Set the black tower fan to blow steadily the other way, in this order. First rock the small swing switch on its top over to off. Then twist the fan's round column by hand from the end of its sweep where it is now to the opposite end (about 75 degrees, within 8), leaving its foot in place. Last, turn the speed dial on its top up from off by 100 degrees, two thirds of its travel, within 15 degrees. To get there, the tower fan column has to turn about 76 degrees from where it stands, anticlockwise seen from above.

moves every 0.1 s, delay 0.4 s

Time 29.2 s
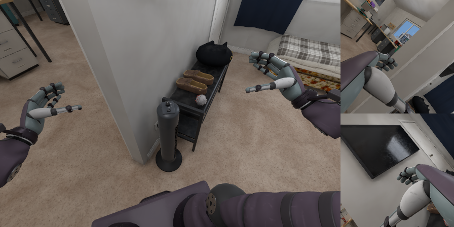C550 R566571352406504533529465589114t515476637i521609641m504609641r487610636l472611618e571537245 L415587341568506573573510432114t515524637i521391641m504391641r487390636l472389618e423534218

hold
Rt508505502i500504499m500501500
Rt538528503i502518494m500509500r500505499l500501500
Rt565565490i503529487m500533495r498518496l497506496
Rt560596465i505539476m500541490r497533489l494513491
Rt515605447i503525483m500544478r496537484l489521483
Rt481576457i502513490m500526483r497526484l490521481
Ri501507492m500510491r498513489l494510491
Rt489511493i499499500m500499501r499507493l498504496
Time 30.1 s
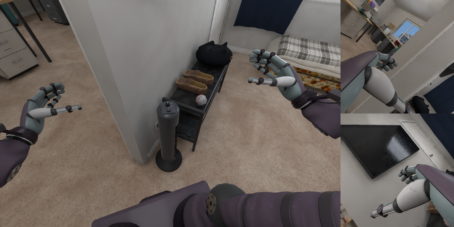C550 R566571352406504533529465589106t557505640i523628634m504624640r487618635l471611618e571537245 L415587341568506573573510432114t515524637i521391641m504391641r487390636l472389618e423534218

Rt496493506i492476519m500466521r500490508l499499501
Rt492475514i489433531m500409518r502437525l502469518
Rt480458513i491408520m502380472r507386498l511419510
Rt466448500i497421503m503413439r508396447l517406470
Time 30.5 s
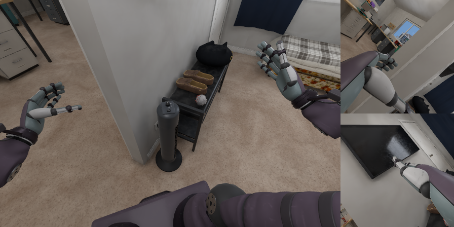C550 R566571352406504533529466589033t569613585i526656615m504667620r483656616l460632601e571537245 L415587341568506573573510432114t515524637i521391641m504391641r487390636l472389618e423534218

Rt468458492i501459494m503466446r505445437l514439446
Rt478474492
Rt492492496i501495498m500500494r501499491
Rt496496498r500501494l501501494
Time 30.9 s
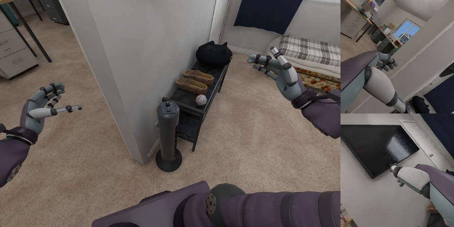C550 R566571352406504533529465589000t556590598i514587648m504569635r486586637l464591621e571537245 L415587341568506573573510432114t515524637i521391641m504391641r487390636l472389618e423534218

R496506502499501499500l500501495
R490516506498502497500
R482530511497504495500
R474542516496505493500
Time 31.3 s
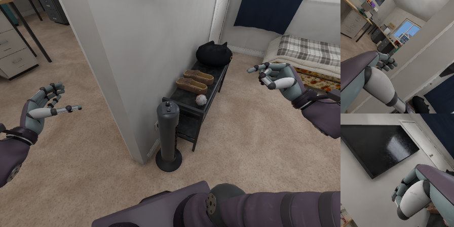C550 R566571352406504533529465589000t524549590i515545642m507535581r491531575l478530567e571537245 L415587341568506573573510432114t515524637i521391641m504391641r487390636l472389618e423534218

R468550520495506491500
R464554522494507490500
R462555523493507490500
R462555524493507490500
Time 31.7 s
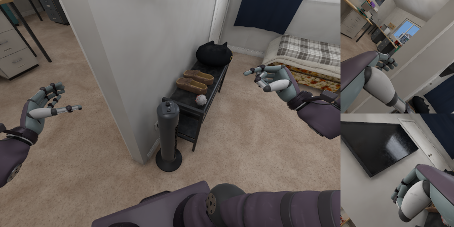C550 R564575354406507534530466589000t522547589i516543641m506535580r491533570l478531562e571537246 L415587341568506573573510432114t515524637i521391641m504391641r487390636l472389618e423534219

R460553525493507490500
R459552526493507490500
R458551526493508489500
R457550527494508489500
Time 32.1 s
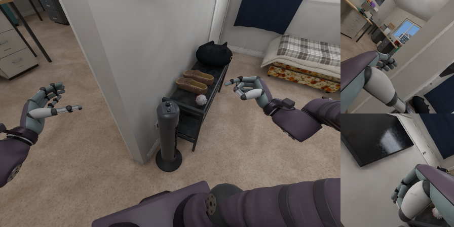C550 R553592361410518540533468589000t522547589i516543641m506535580r491533570l478531562e572536253 L415587341568506573573510432114t515524637i521391641m504391641r487390636l472389618e423534218

R456548528494508490500
R454546529494507490500
R452544530493507490500
R451541531493508490500
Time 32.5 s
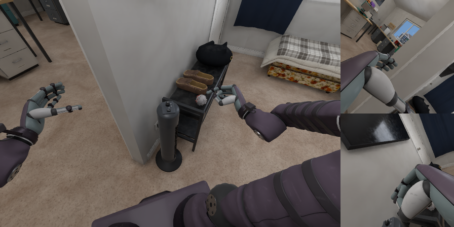C550 R541610370416531545537471589000t522547589i516543641m506535580r491533570l478531562e573535265 L415587341568506573573510432114t515524637i521391641m504391641r487390636l472389618e423534218

R451537531494508490500
R453532530495507491500 L500499499
R459525527496506492500
R467518522497505494500
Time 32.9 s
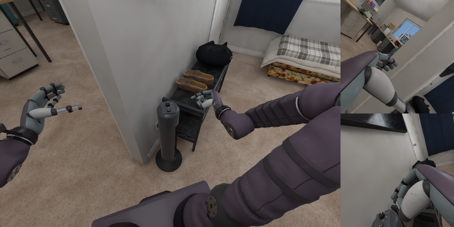C550 R526626379424543548540473588000t522547589i516543641m506535580r491533570l478531562e572537284 L415587341568506573573510432114t515524637i521391641m504391641r487390636l472389618e423534218

R477511515498504496500
hold
R495501503
hold
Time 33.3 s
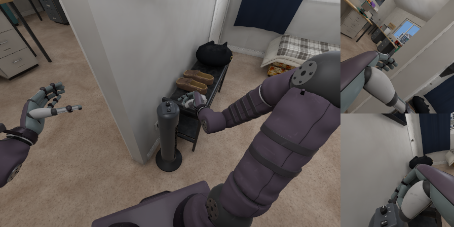C550 R512638389432554550544475586000t522547589i516543641m506535580r491533570l478531562e566540301 L415587341568506573573510432114t515524637i521391641m504391641r487390636l472389618e423534218

hold
hold
hold
hold
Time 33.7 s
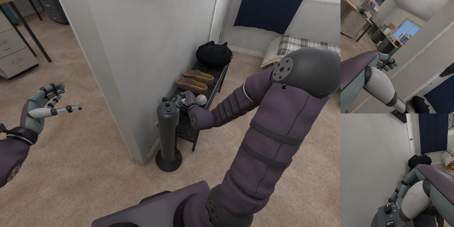C550 R506642393436557551546475585000t522547589i516543641m506535580r491533570l478531562e562542307 L415587341568506573573510432114t515524637i521391641m504391641r487390636l472389618e423534218

R501498499
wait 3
R499500498500499500500
R491505493500496500500
R483511487500492500500
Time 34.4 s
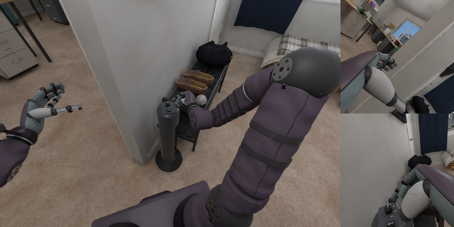C550 R506641393436557551546475585000t522547589i516543641m506535580r491533570l478531562e562542307 L415587341568506573573510432114t515524637i521391641m504391641r487390636l472389618e423534218

R479520484500489500500
R480525485500488500500
R486526490500489500500
R492521494500492500500
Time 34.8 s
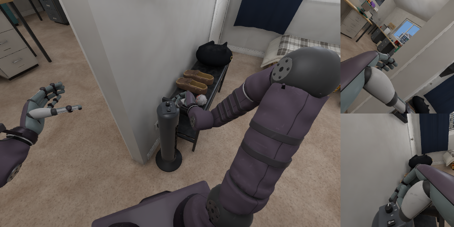C550 R505642392435557550544475586000t522547589i516543641m506535580r491533570l478531562e562542307 L415587341568506573573510432114t515524637i521391641m504391641r487390636l472389618e423534218

R497516497500495500500
R500511499
R500509499
R500507499
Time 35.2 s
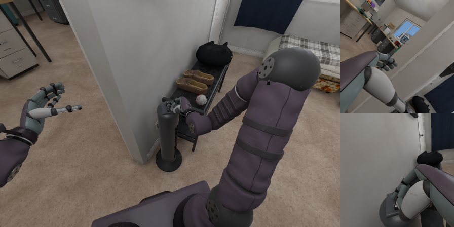C550 R498650387430558542533475591000t522547589i516543641m506535580r491533570l478531562e560546314 L415587341568506573573510432114t515524637i521391641m504391641r487390636l472389618e423534218

R500505499
R500503499
R501500500
R501496499
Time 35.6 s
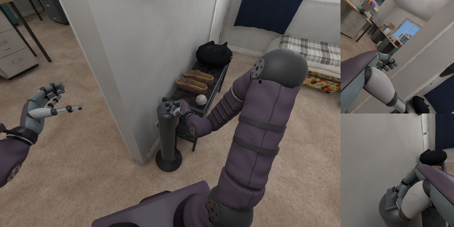C550 R498654387428558539530475592000t522547589i516543641m506535580r491533570l478531562e559549318 L415587341568506573573510432114t515524637i521391641m504391641r487390636l472389618e423534218

R501492499498503501500
R501488500496507503500
R502483501493511505500
R504481503492514506500
